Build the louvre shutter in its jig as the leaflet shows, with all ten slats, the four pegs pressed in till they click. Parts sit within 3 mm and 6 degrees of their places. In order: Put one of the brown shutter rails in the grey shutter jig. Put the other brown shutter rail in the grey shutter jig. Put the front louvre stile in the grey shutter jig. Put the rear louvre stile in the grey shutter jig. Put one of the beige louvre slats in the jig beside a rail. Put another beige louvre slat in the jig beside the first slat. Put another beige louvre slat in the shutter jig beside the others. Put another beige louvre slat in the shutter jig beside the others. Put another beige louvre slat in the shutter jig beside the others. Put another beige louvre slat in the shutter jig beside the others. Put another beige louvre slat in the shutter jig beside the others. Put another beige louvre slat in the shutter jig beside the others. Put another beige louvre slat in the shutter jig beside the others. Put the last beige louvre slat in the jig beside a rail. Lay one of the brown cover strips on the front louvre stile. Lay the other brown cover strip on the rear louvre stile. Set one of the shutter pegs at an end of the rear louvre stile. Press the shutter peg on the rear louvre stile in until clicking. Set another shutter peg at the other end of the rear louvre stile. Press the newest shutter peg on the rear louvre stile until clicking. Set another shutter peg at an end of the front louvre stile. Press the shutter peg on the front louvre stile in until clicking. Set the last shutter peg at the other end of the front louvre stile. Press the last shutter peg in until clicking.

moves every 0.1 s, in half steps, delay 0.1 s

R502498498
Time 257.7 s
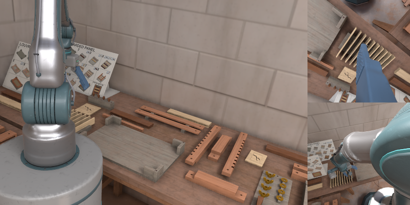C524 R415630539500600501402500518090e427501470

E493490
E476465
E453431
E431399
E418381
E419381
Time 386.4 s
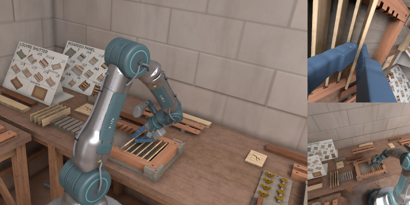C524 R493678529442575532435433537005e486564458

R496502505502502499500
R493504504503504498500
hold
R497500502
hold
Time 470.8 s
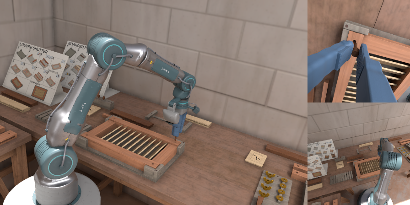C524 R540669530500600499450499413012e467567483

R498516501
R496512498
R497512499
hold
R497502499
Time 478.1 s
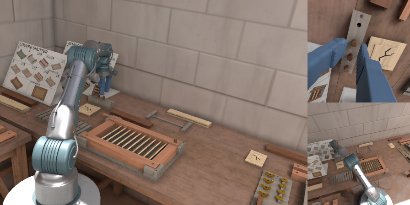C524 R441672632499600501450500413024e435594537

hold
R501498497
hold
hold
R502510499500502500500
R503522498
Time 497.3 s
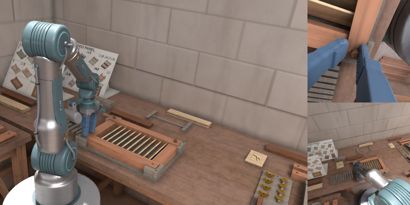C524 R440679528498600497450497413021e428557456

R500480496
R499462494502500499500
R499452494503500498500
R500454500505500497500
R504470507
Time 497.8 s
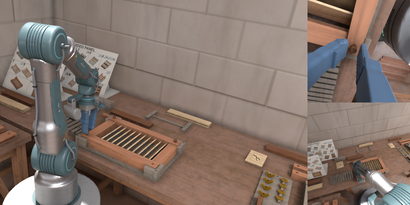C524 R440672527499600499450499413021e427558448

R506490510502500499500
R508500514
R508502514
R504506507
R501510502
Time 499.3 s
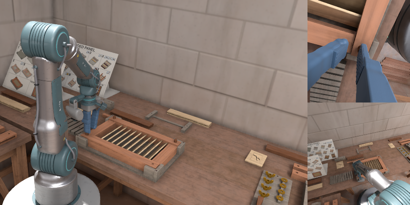C524 R442676531500600501450500413021e428557455

hold
R499490498
R499468503500500500503
R495454531
R490458563
R485476591
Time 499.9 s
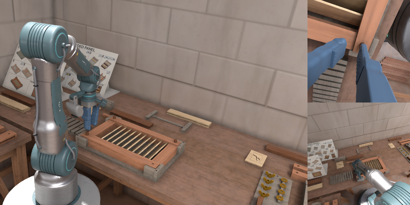C524 R441669535500600501450501413024e428557456

R485492603
R484498606
R484498606
R483498607503502501500
R483498607
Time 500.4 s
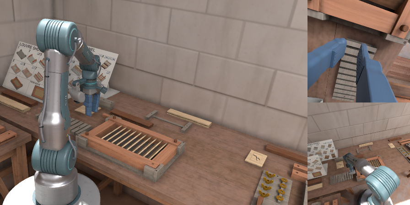C524 R437668562500600500450500413024e431559481

R483498607
R485498606
R485498606
R484498607
R484498607
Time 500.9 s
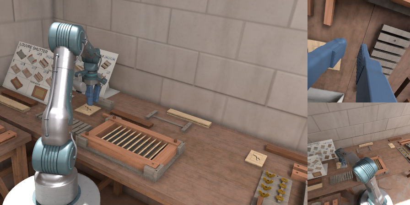C524 R433667590500600500450500414024e430568505

R485498606
R485498606
R484498604
R484498604
R484498604
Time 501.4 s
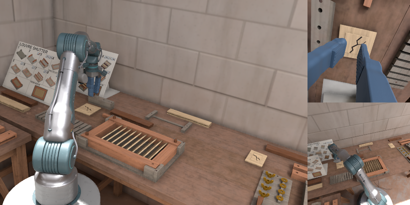C524 R429667615500600500450500414024e429580524

R486500603
R487506593
R490520562
R495530531
R500518507
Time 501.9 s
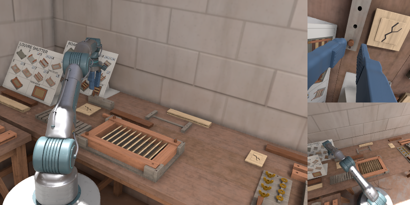C524 R425671640499600500450500414024e427605546

hold
hold
hold
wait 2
R502498496
hold
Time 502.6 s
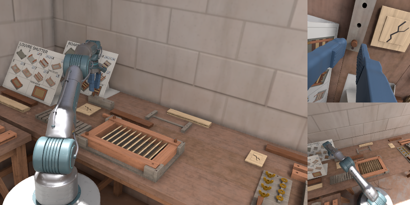C524 R425672641499600501450500414024e427605546

hold
hold
R505508497
R505520497
R505530497
R502530499
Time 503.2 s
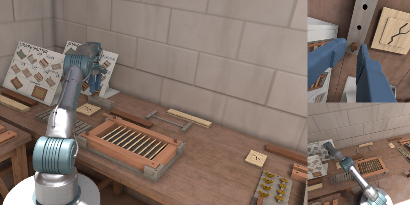C524 R426675641499600501450500414024e428605546

R502526499
R503518501
R502508499
hold
hold
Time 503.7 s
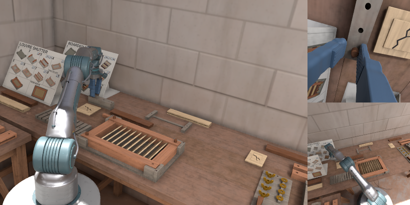C524 R426681642499600501450500414024e428606547

R501496497500498500483
hold
hold
R501498497
hold
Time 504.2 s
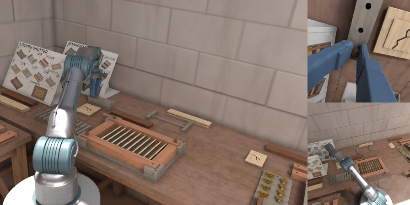C524 R426681642499600500451500413013e428607547

hold
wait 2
R501470495
R503440489
R505410481
R510406469
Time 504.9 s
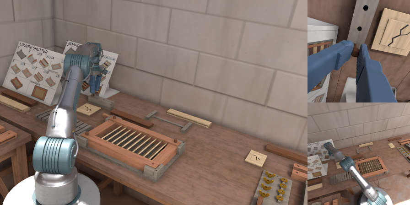C524 R426673641499600501451500413012e428605546

R526428444
R545462417
R555486402
R558494400
R556498401
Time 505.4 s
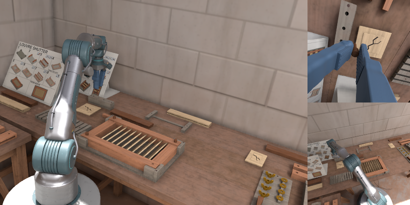C524 R437661620499600501451501413012e433582526

R556496401
R555496399
R555496399
R555496399497502499500
R556496401
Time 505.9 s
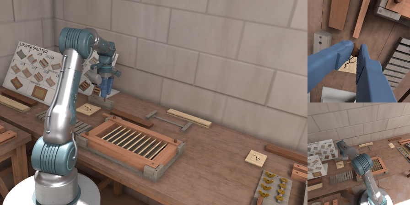C524 R450661597499600501450501413012e436570509

R556498401
R556498401
R556496401
R556496401
R556496401
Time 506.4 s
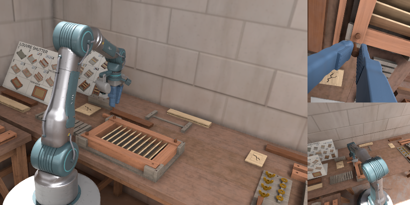C524 R465661572499600501450500414012e438562490

R556498401
R557498402
R556496401
R556496401
R556496401
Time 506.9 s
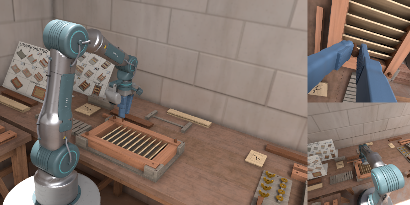C524 R481661544499600501450501414012e436558470

R556498401
R556498401
R556498401
R557496402
R557496400
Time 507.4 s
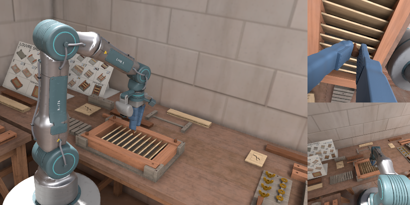C524 R495662518499600501450501414012e431557462

R557496400
R556498401
R556498401
R555504403
R549510414
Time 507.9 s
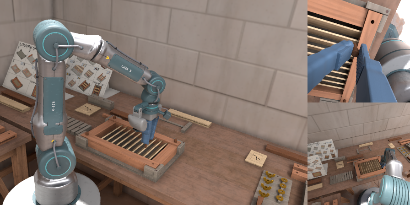C524 R510662493500600501450501414012e431557460

R533524441
R515532470
R506524490
R502508499
hold
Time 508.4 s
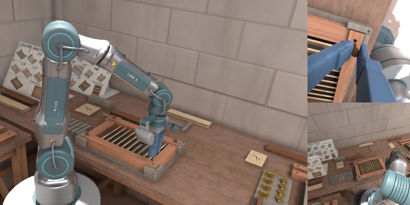C524 R515668485500600500450500414012e436557461

hold
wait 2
R496498498
R495498499
hold
hold
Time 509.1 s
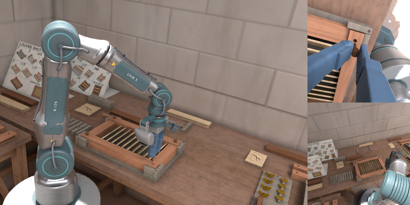C524 R514668485500600500450500414012e436557461

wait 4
R500502500496500500500
R503506501493500500500
R504510500493500500500
R503510498493500500500
R502510499
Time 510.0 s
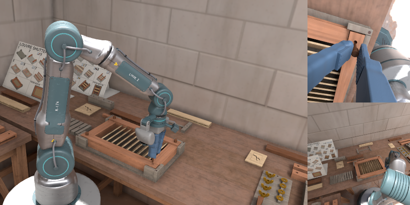C524 R515670486500600495450496414012e439558463

R500512500
R497514499
R496514498
hold
R499500498
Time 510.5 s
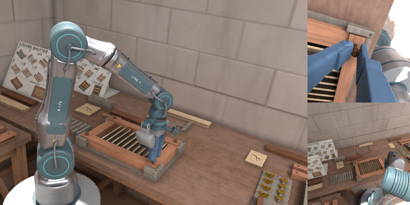C524 R515674486500600494450495414012e441558463

hold
R499498498
R499500498
R499508498
R497516499
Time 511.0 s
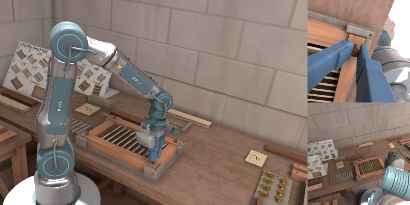C524 R516674486500600494450495414012e441558464

R497522499
R497522499500500500510
R496514498500500500509
R496512498
hold
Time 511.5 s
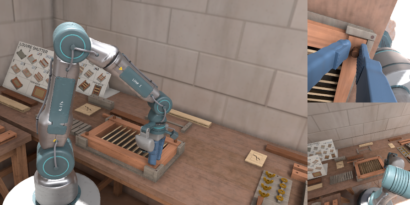C524 R516678486500600494450495414022e443558464

hold
hold
hold
hold
R495480496
R494464494
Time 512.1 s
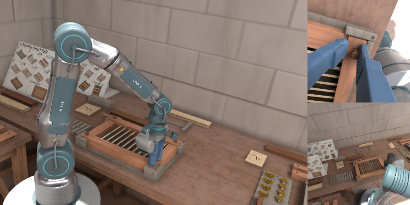C524 R516677486500600494450495414021e443558464

R495454496507500500500
R498456501514500501500
R504470507
R504488511
R506500515
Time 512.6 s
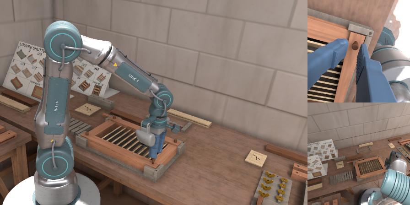C524 R516669487500600500450500414021e438557462

R505500513
R504504507
R500510500
R497514499
R497512499
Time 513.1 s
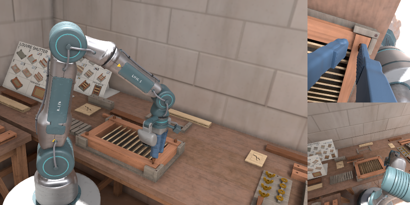C524 R517671488500600500450500414021e441558463

R497512499
R496516498
R497522499
R497522499
R497520499
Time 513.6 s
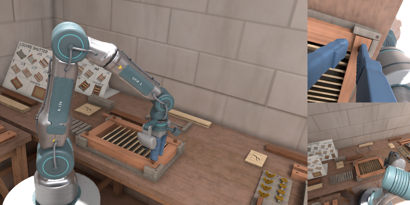C524 R517675489500600500450500414021e442558464

R497520499
hold
hold
R497486499
R497458502501500502540
R486426520502500499540
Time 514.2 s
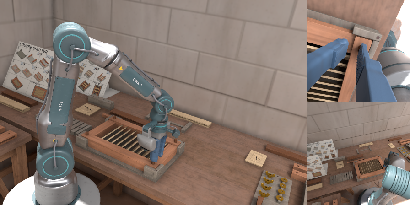C524 R517674489500600500450500414021e441558463

R472410539500500500540
R459412561500500500540
R454422573500500500529
R452428577
R453432574
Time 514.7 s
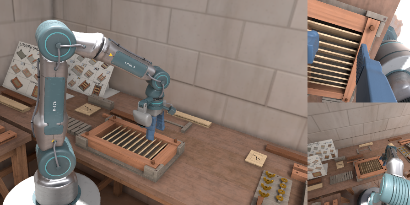C524 R509653502501600500450500414090e430557460

R463446559
R471460542
R484478521
hold
hold
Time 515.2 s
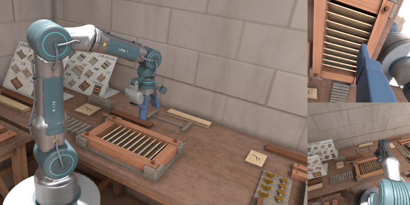C524 R502643514501600500450500414090e428557459

hold
hold
R497496499
hold
hold
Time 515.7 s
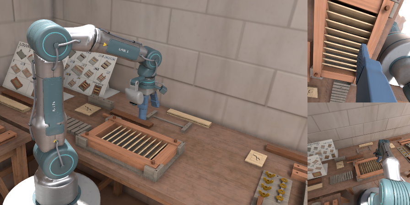C524 R502643514500600500450500414090e428557459

hold
hold
hold
hold
hold
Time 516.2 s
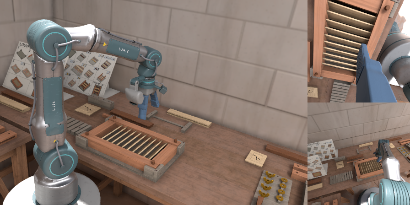C524 R502643514500600500450500414090e428557459

hold
hold
hold
hold
hold
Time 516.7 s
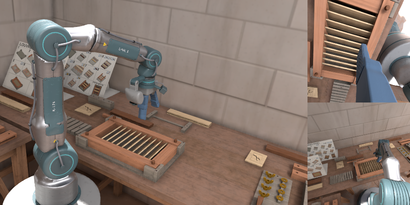C524 R502643514500600500450500414090e428557459

done
